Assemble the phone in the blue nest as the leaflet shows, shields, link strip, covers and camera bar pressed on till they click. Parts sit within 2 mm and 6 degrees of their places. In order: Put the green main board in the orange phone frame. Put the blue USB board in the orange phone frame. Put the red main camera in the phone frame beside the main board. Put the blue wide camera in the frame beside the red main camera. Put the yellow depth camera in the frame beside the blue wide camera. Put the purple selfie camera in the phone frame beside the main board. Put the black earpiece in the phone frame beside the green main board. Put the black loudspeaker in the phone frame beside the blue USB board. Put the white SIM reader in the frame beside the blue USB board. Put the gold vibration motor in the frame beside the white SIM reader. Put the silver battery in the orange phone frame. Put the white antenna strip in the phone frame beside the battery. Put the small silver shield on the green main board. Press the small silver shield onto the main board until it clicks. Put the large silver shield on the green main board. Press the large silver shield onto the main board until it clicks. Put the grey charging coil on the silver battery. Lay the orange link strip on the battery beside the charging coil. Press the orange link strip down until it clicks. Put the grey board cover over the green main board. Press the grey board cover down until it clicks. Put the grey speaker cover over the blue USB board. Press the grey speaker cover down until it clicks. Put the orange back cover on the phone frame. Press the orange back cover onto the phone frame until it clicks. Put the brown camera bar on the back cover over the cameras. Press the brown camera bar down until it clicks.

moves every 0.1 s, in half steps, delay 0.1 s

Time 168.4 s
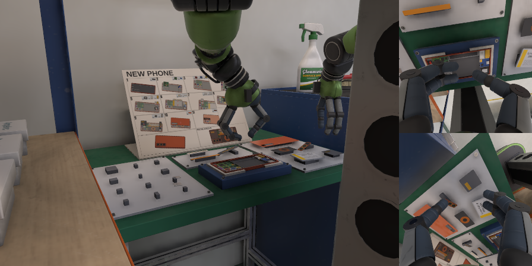C513 R594548460500600500495500400065t500458646i512540647m488540647e614464363 L528548431506600504598494518022t500520629i512481631m488481631e505473342

L450498468507602505500
L454498470511600506500
L457498471519600507500
L460496470522598510500
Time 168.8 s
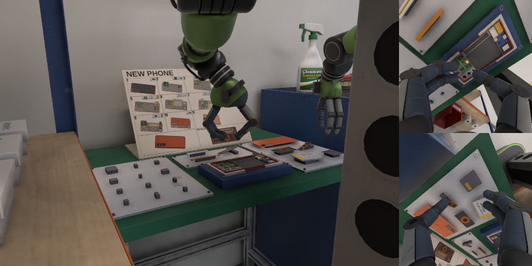C513 R594548460500600500495500400065t500458646i512540647m488540647e614464363 L519548425505600506593497463022t500520629i512481631m488481631e506473345

L462496471525598514500
L462496471523596517500
L463498473520596520500
L465498474515596523500
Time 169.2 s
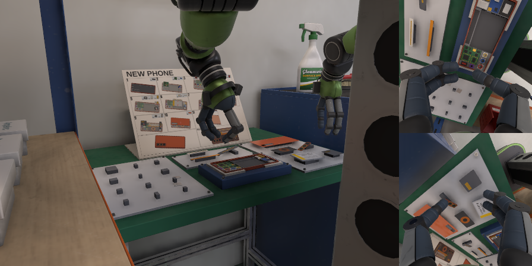C513 R594548460500600500495500400065t500458646i512540647m488540647e614464363 L512547421505598517559511420022t500520629i512481631m488481631e507473342

L464498476510598525500
R499502497 L464498476505598526500
R489510489500508500500 L464500476499598525500
R477518481500518500500 L464500476493596525500
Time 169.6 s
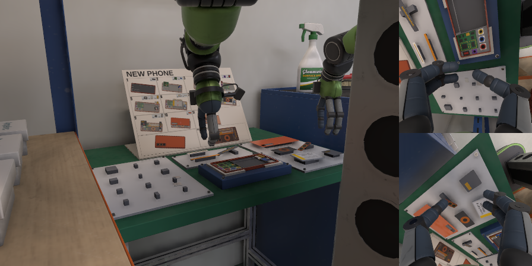C513 R594548460500600500495500400065t500458646i512540647m488540647e614464363 L506547417504597523506522403022t500520629i512481631m488481631e506472338

R470522476497536501500 L465502478487596523500
R470518478499554502500 L465502478482596519500
R471514481500570500500 L463502478479598516500
R473508481500580500500 L462502477478598513500
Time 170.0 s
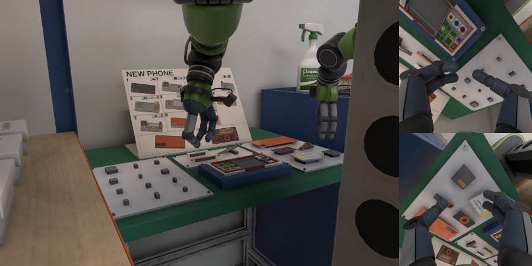C513 R590551456499600499479499402065t500458646i512540647m488540647e621464366 L500547414502599516452515414022t500520629i512481631m488481631e505472336

R472506483500584500500 L460502476481598510500
R473504481500586500500 L459502474485598507500
R473502481500586500500 L457500473490600505500
R472502479498586499500 L454500470494600504500
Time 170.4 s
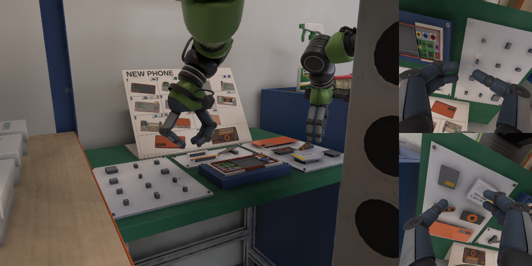C513 R586552453499600500438499422065t500458646i512540647m488540647e625467376 L494548410502600504413504452022t500520629i512480631m488481631e505471333

R472502479498578499500 L450500468499600504500
R470502476498568499500 L448500463501600503500
R469500475498548499500 L439500458501598503500
R467500475497530501500 L430498453501594503500
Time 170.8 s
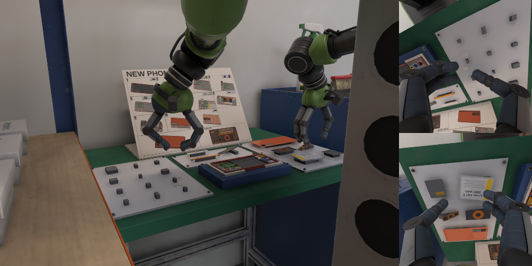C513 R582553450499600500412499453065t500458646i512540647m488540647e623469384 L486548406502600500400502499022t500520629i512481631m488481631e508468322

R475504480 L419498448503574503500
R485510488 L410498445505550504500
R495512496 L415498449505526504500
R498510499 L430498459
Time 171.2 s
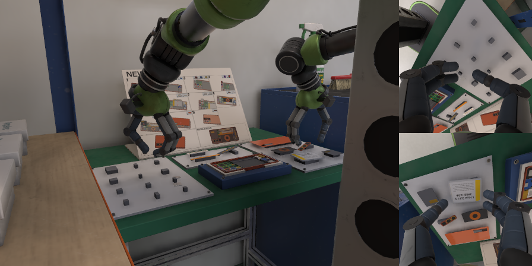C513 R577553447499600500405499469065t500458646i512540647m488540647e622470387 L475548398502600498412502547022t500520629i512480631m488481631e524464316

R500506500500500500500 L455498472
L476498485
hold
L497500497
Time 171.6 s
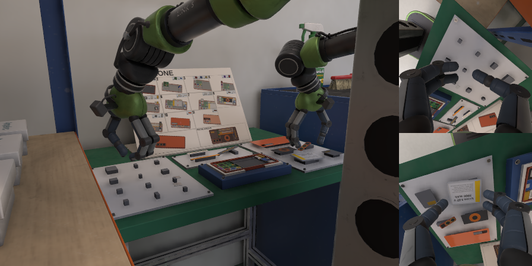C513 R577555446498600499405498469065t500458646i512540647m488540647e622470387 L464548392500600500416500554022t500520629i512480631m488481631e534464322

hold
hold
hold
R502518501
R503534499
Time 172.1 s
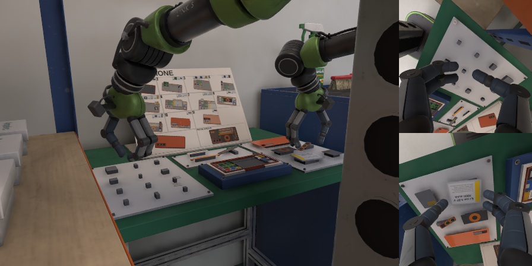C513 R577555446498600500405498469065t500458646i512540647m488540647e622470387 L464548391500600500416500554022t500520629i512480631m488481631e534464322

R503540499
R501534498
R501526498
R501518498
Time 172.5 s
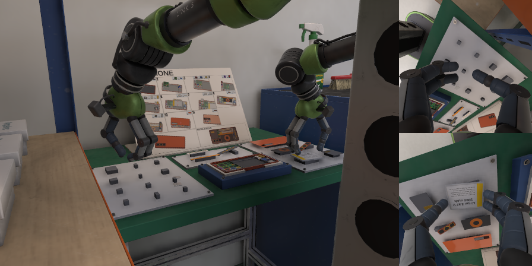C513 R577560446498600500405498469065t500458646i512540647m488540647e620471388 L464548391500600500416500554022t500520629i512480631m488481631e534464322

R500510500
hold
R500504500
hold
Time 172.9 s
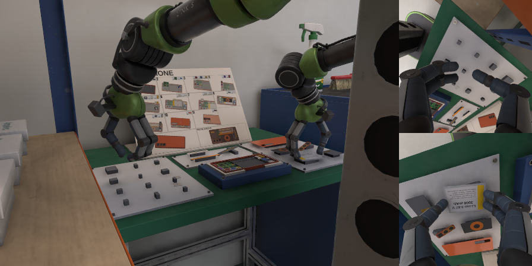C513 R577562446498600500405498469065t500458646i512540647m488540647e620471389 L464548391500600500416500554022t500520629i512480631m488481631e534464322

Rm500501500
hold
Rt500501500
hold
Rt500505500i500495500m500495500
hold
Rt500505500
Rt500505500i500495500m500495500
Rt500505500i500495500m500499500
Rt500501500i500499500
Rt500504500i500497500m500497500
Rt500506499i500495499m500495499
R501502498
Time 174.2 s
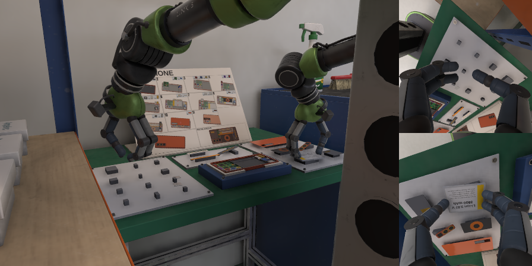C513 R577562446498600500405498469060t500461646i512538647m488538646e620471389 L464548391500600500416500554022t500520629i512480631m488481631e534464322

R501496498
R503490499i500496500m500496500
R502482501 L500498500
R500472500
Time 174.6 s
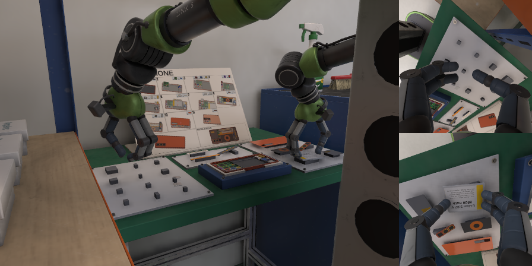C513 R577562446498600500405498469057t500463645i512537646m488537646e620471389 L464548391500600500416500554022t500520629i512480631m488481631e534464322

R500466500
R501466498
R500474500
R501482498
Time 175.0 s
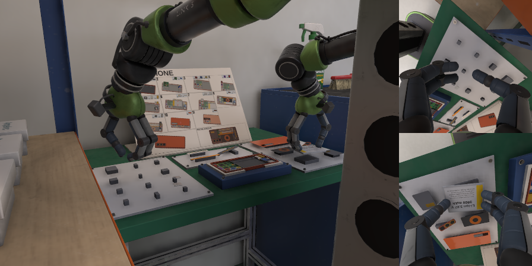C513 R577556446498600500405498469057t500463645i512536646m488536646e621470388 L463548391500600500416500554022t500520629i512480631m488481631e534464322

R500490500
hold
hold
hold
hold
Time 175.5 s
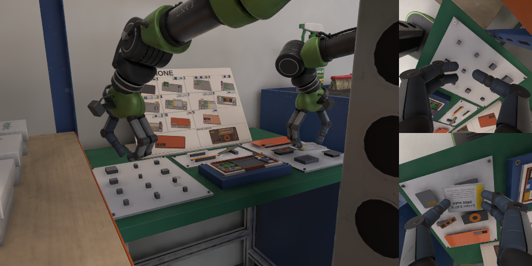C513 R577555446498600500405498469057t500463645i512536646m488536646e622470387 L463548391500600500416500554022t500520629i512480631m488481631e534464322

hold
R484494492
R464488482500498500500
R435484469500494500500
R413486459500492500500
R396490448498486499500
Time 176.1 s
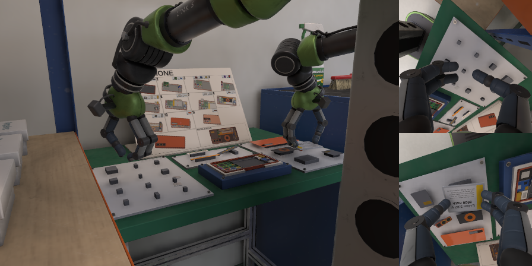C513 R572553444499600500405499468057t500463645i512536646m488536646e622471390 L464548391500600500416500554022t500520629i512480631m488481631e534464322

R384494444498482499500
R377498441498480499500
R377500441500482500500
R386504445500486500500
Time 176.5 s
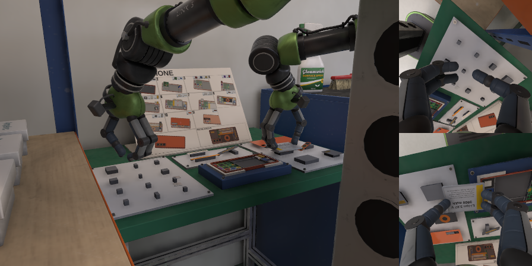C513 R554552436499600500408499460057t500463645i512536646m488536646e615473399 L463548391500600500416500554022t500520629i512480631m488481631e534464322

R401508450
R421512460497496501500
R443514470497498501500
R466516483
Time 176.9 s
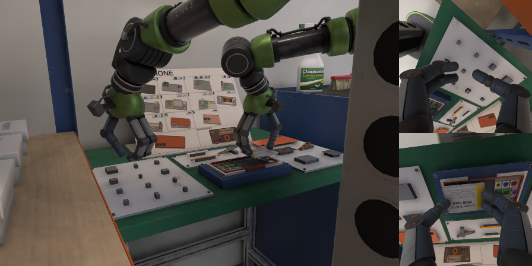C513 R537554428500600500411500454057t500463645i512536646m488536646e602473403 L463548391500600500416500554022t500520629i512480631m488481631e534464322

R486516493
R496512499
R500508500
hold
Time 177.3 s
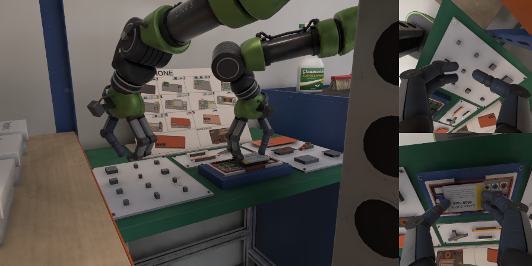C513 R532556426500600499411499454057t500463645i512536646m488536646e598473404 L463548391500600500416500554022t500520629i512480631m488481631e534464322

hold
hold
R501506498
R501510498502500501500
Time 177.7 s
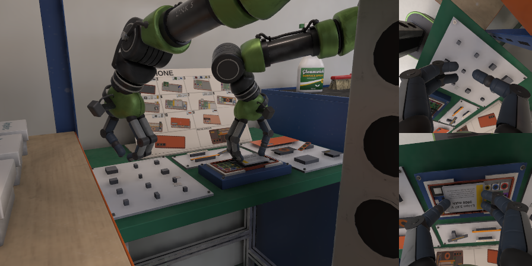C513 R532557426499600499411499454057t500463645i512536646m488536646e597473404 L463548391500600500416500554022t500520629i512480631m488481631e534464322

R501512498
R503512499
hold
R502506501
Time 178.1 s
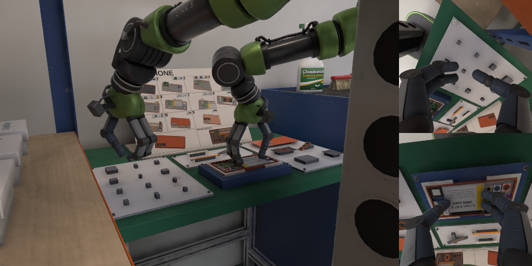C513 R532559426499600500411499454057t500463645i512536646m488536646e597473404 L463548391500600500416500554022t500520629i512480631m488481631e534464322

R500502500
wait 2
Rt500503500i500497500m500498500
Rt500500501i500501500m500501500
Rt500497500i500503500m500503500
Rt500496500i500504500m500504500
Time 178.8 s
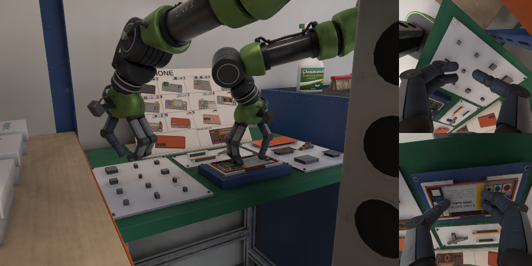C513 R532559426499600500411500454057t500463645i512536647m488537646e597473404 L463548391500600500416500554022t500520629i512480631m488481631e534464322

Rt500495500i500505500m500504500
Ri500505500m500505500
Ri500506500
Rm500505500
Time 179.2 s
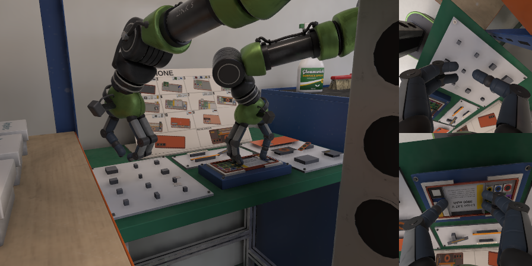C513 R532559426499600500411499454062t500459645i512537646m488538646e597473404 L463548391500600500416500554022t500520629i512480631m488481631e534464322

R499500497i500506501m500506501
R499496497i500507501
R499488497m500506501
R501480498i500505500m500503500
R500474500i500499500m500499500
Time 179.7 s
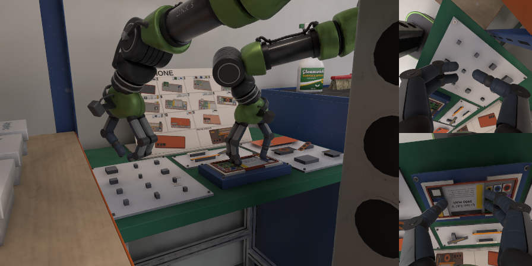C513 R532559426499600500411499454068t500458645i512543647m488543647e597473404 L463548391500600500416500554022t500520629i512480631m488481631e534464322

R502474501i500497500m500497500
R502478501
R502484501
hold
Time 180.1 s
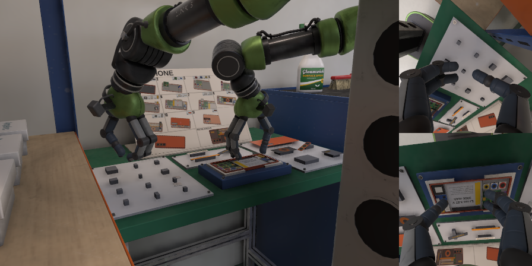C513 R532555426499600500411499454067t500458645i512542647m488541647e598473404 L463548391500600500416500554022t500520629i512480631m488481631e534464322

hold
R501498498
R501498498
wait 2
R520486510500500504500 L508516512t500499500i500501500m500501500
